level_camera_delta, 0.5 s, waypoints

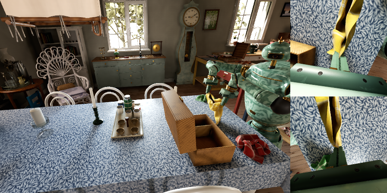R 553 532 1137, -15 98 -11, -98 -16 -10, 2. L 573 528 905, -18 98 9, 98 17 10, 2. Base. Camera 683, -1 44 90, 100 3 0

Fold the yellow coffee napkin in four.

R540529506483498490502 L539529502518503493499 B500500500
